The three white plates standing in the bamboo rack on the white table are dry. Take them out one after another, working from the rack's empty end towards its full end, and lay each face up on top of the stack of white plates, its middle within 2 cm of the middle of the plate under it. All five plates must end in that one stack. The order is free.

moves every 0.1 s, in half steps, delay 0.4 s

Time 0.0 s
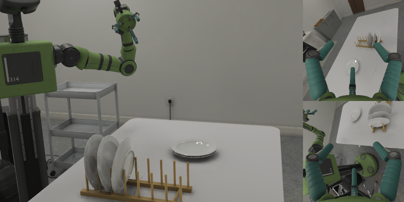C515 R373531536572557539532523408102e287543546 L480520627522535409403496475102e468566701

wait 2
L506502500
L514506497500498504500
L524512497498498506500e500512492
L534520494499498510500e501518486
L541528490499498512500e501526482
L549536485499496514500e501528478
L557544479501496516500e501530474
L561554473501498518500e500534468
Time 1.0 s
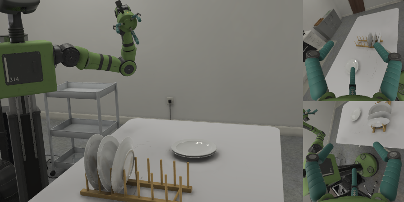C515 R373531536573557539532523408102e287543546 L482520627522535409403494475102e468567701

L562564465503498518500e502536460
L562576455505500520500e501540452
L557586441507502520500e501540444
L550594427509504522500e501538438
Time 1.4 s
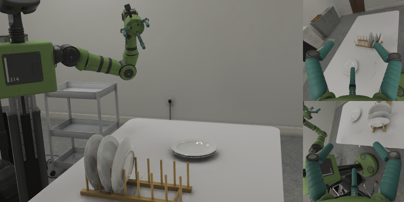C515 R373531536573557539532523408102e287543546 L492527624520536409405485473102e468573696

L539602414511506519500e500536430
L527606400515510517500e500532422
L512608389517514513500e499528414
L497608378521518511500e499522408
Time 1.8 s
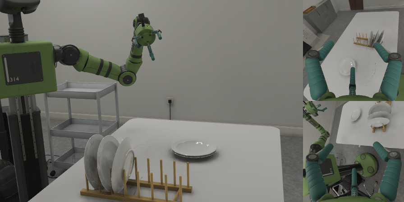C515 R373531536573557539532523408102e287543546 L502540616514541410407474473102e469579687

L481604369522520507500e497514404
L465598366524524503500e497506402
L450588365526526497500e492498400
L441580369528528490500e490490400
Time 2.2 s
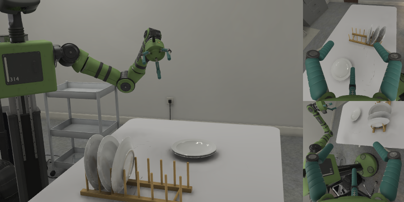C515 R373531536573557539532523408102e287543546 L507559598504550413409467477102e469584673

L435570375529528484500e488482400
L433560383529528480500
L434550395529528476500
L437540405527528474500
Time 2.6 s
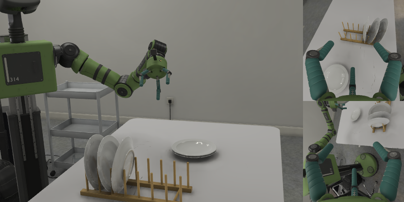C515 R373531536573557539532523408102e287543546 L501576575490562423406468486102e468584655

L443530419526526470500
L450522429524524469500
L459514440522522467500e483458439
L467508452520518469500e485458447
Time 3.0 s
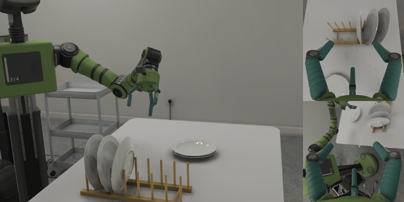C515 R373531536573557539532523408102e287543546 L492585557486575435402478496102e467581642

L476502461518516471500e485460455
L484500469515512473500e486468461
L489496475513510477500e486472469
L493496480509508481500e489478475
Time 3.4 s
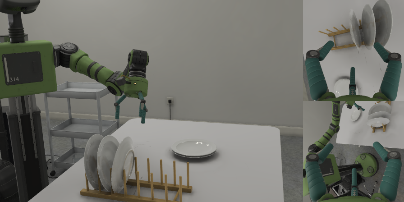C515 R373531536572557539532523408102e287543546 L482590542493587452401498511102e463572627

L495494486507506486500e491482482
L498496492505504490500e493488488
L500498496e498492494
hold
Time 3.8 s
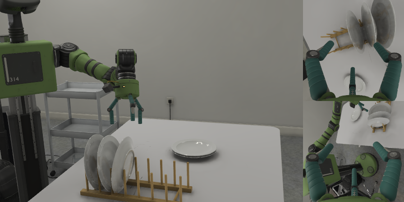C515 R373531536573557539532523408102e287543546 L479590537503591460402511518102e461568622

hold
hold
L502512496498500500460
L502526492498500498460
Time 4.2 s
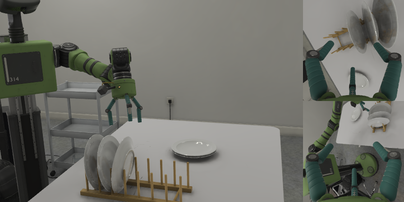C515 R373531536572557539532523408102e287543546 L479590536508593463404517521102e460565619

L505544486498500498460
L505554480500500498460
L505556480500500500483
L503550480
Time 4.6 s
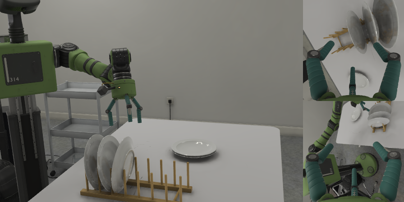C515 R373531536573557539532523408102e287543546 L479591535508592463404517521085e460565619

L503536486
L503524490500500498486
L500512496
L496506498
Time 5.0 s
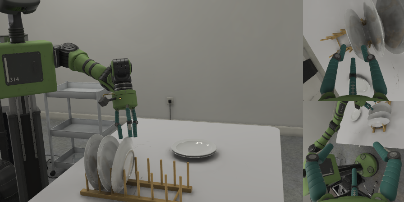C515 R373531536572557539532523408102e287543546 L480599532509592463404518521044e458567618

hold
hold
hold
L500500502500500500470
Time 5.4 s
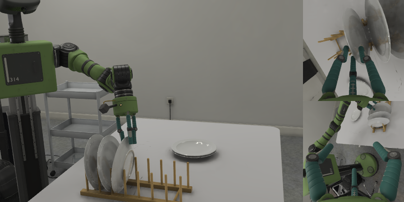C515 R373531536572557539532523408102e287543546 L480604530509592463404518521030e457568617

hold
hold
hold
hold
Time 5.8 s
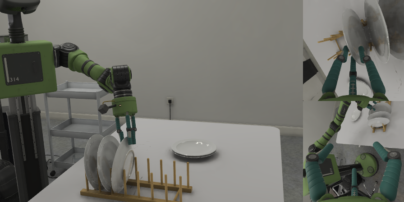C515 R373531536572557539532523408102e287543546 L479604530510592463404519521026e457569617

hold
L500492498498500500500
L502480498
L504458498
L506436498
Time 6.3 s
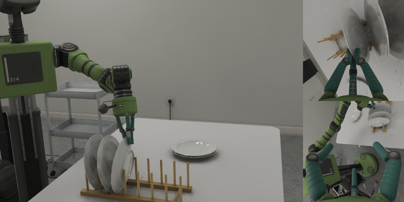C515 R373531536572557539532523408102e287543546 L480604531509592463404518521010e457569617

L510416499498498502500
L514408501496494506500
L521414509491490513500
L525428517487484519500
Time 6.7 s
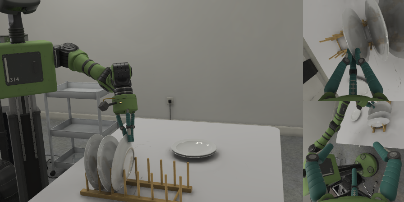C515 R373531536572557539532523408102e287543546 L480599530509592462404518521010e457566617

L533448526483480525500
L538462534482476529500e528508533
L546476544482472531500e528522542
L551486551482472531500
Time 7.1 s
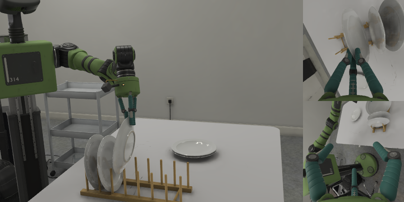C515 R373531536573557539532523408102e287543546 L483585531507591460403514517010e458559615

L555492561482472531500
L560498567482472531500
L562504575482470531500
L566510578482470531500
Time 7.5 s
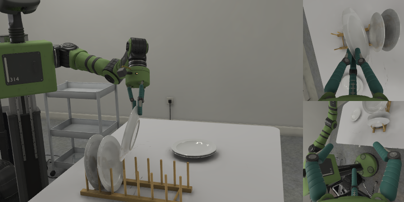C515 R373531536572557539532523408102e287543546 L491579538497586449400496499010e464561623

L567516584484470531500
L569520588484470531500
L569526592484470531500e512538575
L569532596484470531500
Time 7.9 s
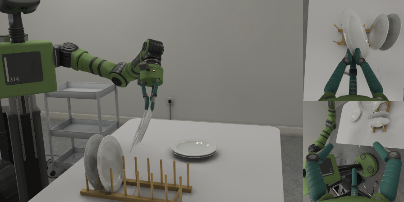C515 R373531536572557539532523408102e287543546 L501580550491579439404477484010e470567636

L568536598484468531500
L566542599486468531500
L564546601486468531500
L562552601486470531500
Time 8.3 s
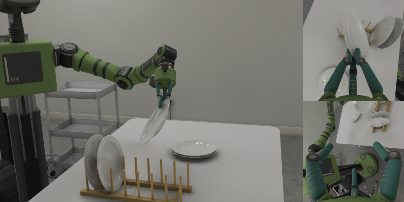C515 R373531536572557539532523408102e287543546 L513584566489570430415457471010e472574649

L558556599486468531500
L553560597486468531500
L549562593486468531500e486528543
L545564590486468531500
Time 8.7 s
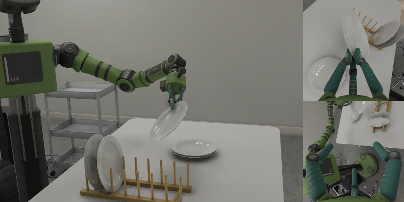C515 R373531536572557539532523408102e287543546 L523591582491563423429442461010e472578659

L539568584488468531500
L534570578488468531500
L528572571488468531500
L522570563488468531500
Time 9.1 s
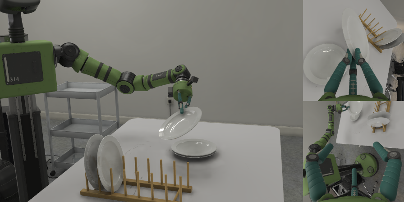C515 R373531536572557539532523408102e287543546 L532602599495554416449426456010e470582670

L513572553488468531500
L508568544488468531500
L502564534487470527500
L499554524489474525500
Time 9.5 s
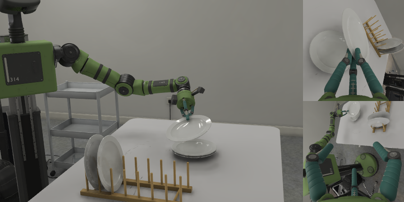C515 R373531536572557539532523408102e287543546 L538614612503547412473415454010e468586675

L495540514493482518500
L496524506495488512500
L496512502496492506500
L498504502
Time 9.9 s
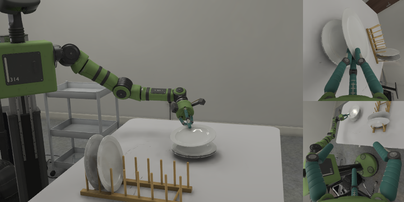C515 R373531536572557539532523408102e287543546 L539626620512542410497410457010e464590677

hold
hold
hold
L500502500498502498500
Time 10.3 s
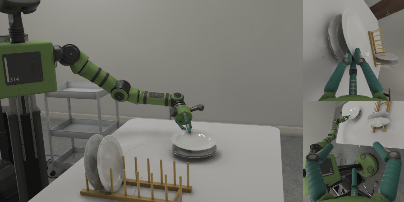C515 R373531536572557539532523408102e287543546 L539631621516541410507409460010e461594678

L500508500
L500516500496502498500
L500520500
L500522502
L500520502498502498500
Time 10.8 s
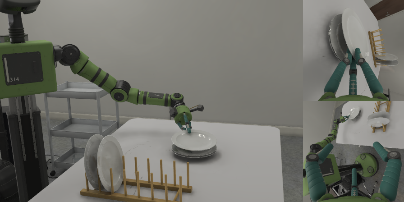C515 R373531536572557539532523408102e287543546 L539631621516541410507409460010e462593678

L500514502
L500508500
hold
hold
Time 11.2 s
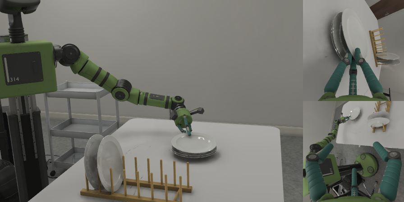C515 R373531536572557539532523408102e287543546 L539635621515540409506408461010e464592675

hold
L500498498500500500510
L500496498
hold
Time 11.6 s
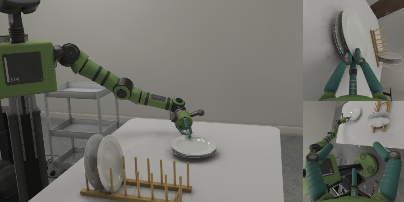C515 R373531536572557539532523408102e287543546 L539637621515539409505408461010e465590674

L498500500502500502500
L498500502504500502500
L498496506510500501512
L497492512518500503500
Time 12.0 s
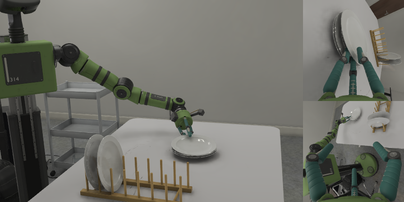C515 R373531536573557539532523408102e287543546 L539636621515539409505408461020e465590674

L493492522526500505512e484512531
L494486536534500506500e488504541
L491484551539500510503
L487476557539500514500
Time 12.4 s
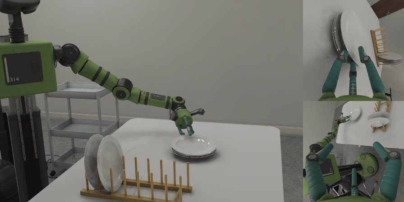C515 R373531536572557539532523408102e287543546 L539635622515544411506410457031e463592676

L483468553533498520500
L476462537528496527500
L471456518522494533500
L461448490518492537500
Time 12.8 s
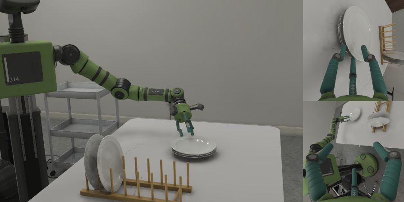C515 R373531536572557539532523408102e287543546 L538633629512562423511422439044e462591684

L452440469516490541500
L443436447514490539500e515484487
L436432433514488537500e515488479
L430434422514488533500
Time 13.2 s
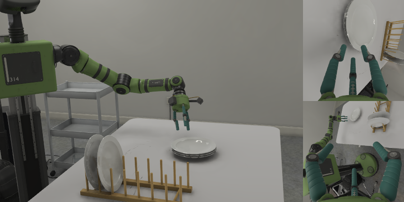C515 R373531536573557539532523408102e287543546 L534626634504573432524433430044e463587689

L427436414512486531500
L427442408512488529500
L425444406512488527500
L427448404511488523500e515494445
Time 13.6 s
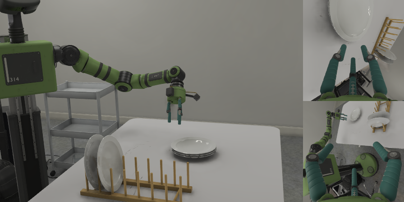C515 R373531536572557539532523408102e287543546 L524615624491578438542447427044e466584688

L424452402511486521500e511498437
L424456400511486519500e508500429
L424458400513486517500e508496423
L424462398513486517500e508488423
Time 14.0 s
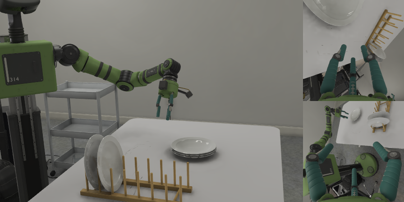C515 R373531536572557539532523408102e287543546 L511605608482580443556461427044e469582682

L424464398513486517500e508482423
L424468398513484515500
L422472398513484513500
L422474396515484513500e491480404
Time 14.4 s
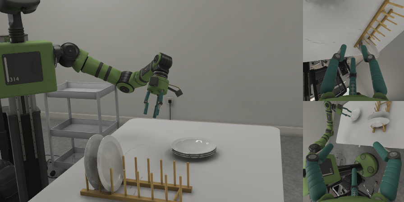C515 R373531536572557539532523408102e287543546 L498598591477582448566474429043e471581670

L422478396517482513500e487472405
L422482398519480511500
L422486400521478509500
L427490406524476507500
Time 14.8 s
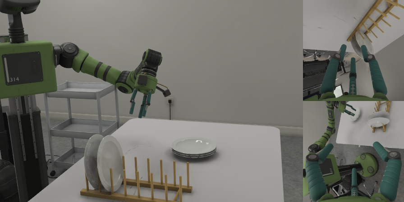C515 R373531536572557539532523408102e287543546 L485592573474584453574486434044e471579656

L433494414526474507500
L446498431526474505500
L459502448524476503500
L476504467518482501500
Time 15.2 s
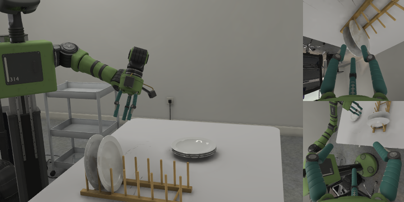C515 R373531536572557539532523408102e287543546 L472589555473588460582499442043e468574638

L487504483512488499500
L496502494506492500500
L498502498
hold
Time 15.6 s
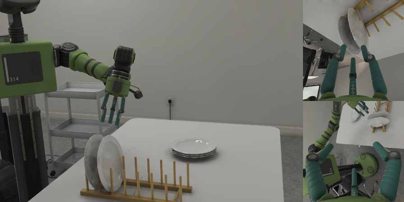C515 R373531536573557539532523408102e287543546 L463589543476592470589509456044e461567622

hold
L500500500
L500502500
L500512496500502500500
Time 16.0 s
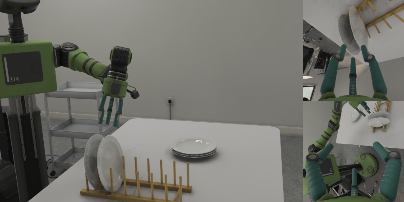C515 R373531536573557539532523408102e287543546 L462590541477594473591511461044e459565618

L498526492
L495544486500502498500
L493556480500502498500
L493558480
L493550482
L497538488
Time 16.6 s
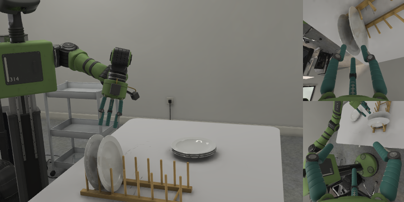C515 R373531536573557539532523408102e287543546 L462592541477594473591511460043e458567618

L500526492500500500486
L502514494
L504506496
hold
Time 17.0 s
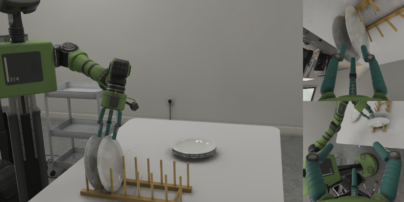C515 R373531536572557539532523408102e287543546 L461601538477594474591510459043e457569617

hold
hold
L500500500498500500470
hold
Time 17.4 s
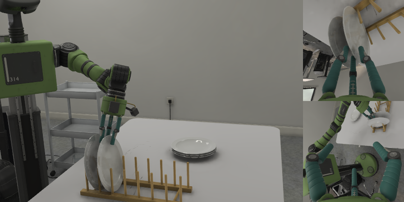C515 R373531536572557539532523408102e287543546 L461604537477594474591510459030e456569616

hold
hold
hold
hold
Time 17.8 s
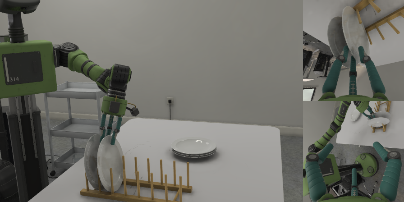C515 R373531536573557539532523408102e287543546 L461604536477594473591510459015e456570617

hold
hold
L498496498
hold
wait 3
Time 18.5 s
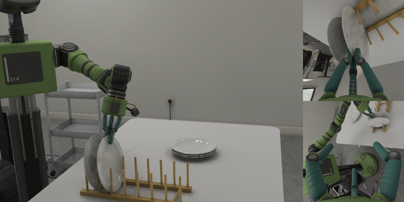C515 R373531536572557539532523408102e287543546 L461604536478594473591510459010e456570617

L498490500
L496480502
L492458504
L488440507
L484416509498500500500
L485404511494500500500
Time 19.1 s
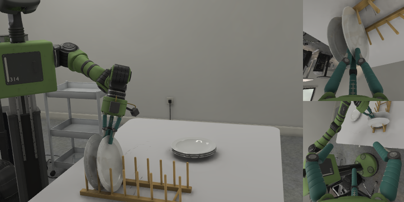C515 R373531536572557539532523408102e287543546 L461604536478594473591510459010e456569616

L493402516486502501500
L503412522478504501500e524500527
L524428531470504500500
L542444538464504498500
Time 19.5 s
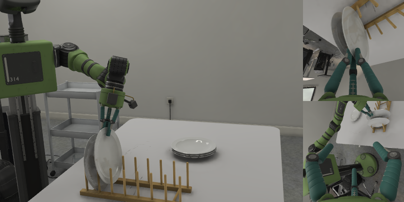C515 R373531536572557539532523408102e287543546 L459593537478594473591510459010e457565616

L567462546464504492500
L583476554463504484500
L597492561469502478500
L604504564472500473500
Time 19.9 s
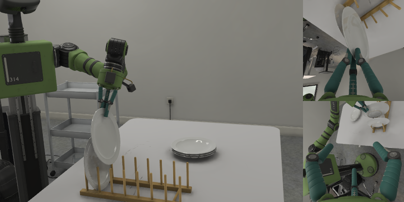C515 R373531536573557539532523408102e287543546 L459580540477590463590505457010e460565620

L604518570478500471500
L602528574482498469500
L598538579486498467500e514528607
L595544581490496464500
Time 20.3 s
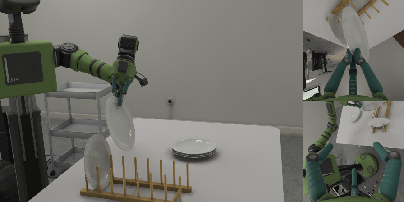C515 R373531536572557539532523408102e287543546 L474575551485581443589486456010e470572639

L589552583492496464500
L583556584494496464500
L577560586494496466500
L573562588494494466500
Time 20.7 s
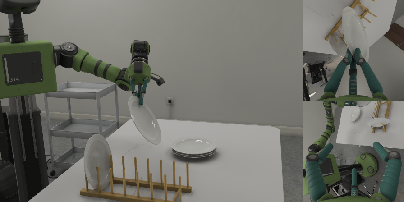C515 R373531536572557539532523408102e287543546 L492580564500576435584465459010e472576658

L569566588496494466500
L565570589496494464500
L561574589498494464500
L555578589498492462500
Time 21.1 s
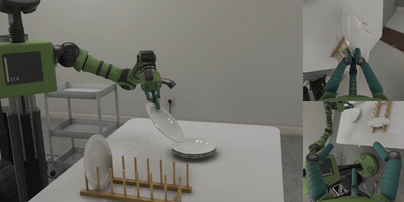C515 R373531536572557539532523408102e287543546 L505589576515572433577449462010e472578673

L551580589498492462500
L545582588498490460500
L539582582498490458500
L532580572500490458500
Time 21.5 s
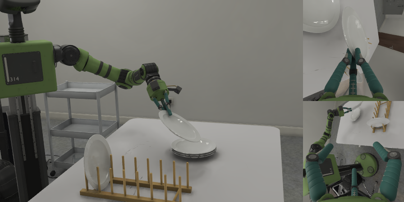C515 R373531536572557539532523408102e287543546 L516601592532566432566433466010e466582690

L523572557500492460500
L514560543500492466500
L506542528499494474500
L501528516499496482500
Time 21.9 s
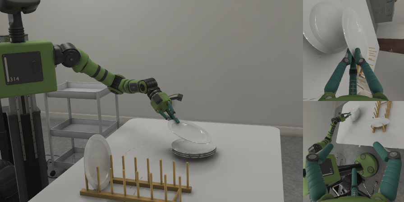C515 R373531536572557539532523408102e287543546 L525617609552554434547417470010e450594702

hold
L500504500500500494500
hold
L500498500498500498500
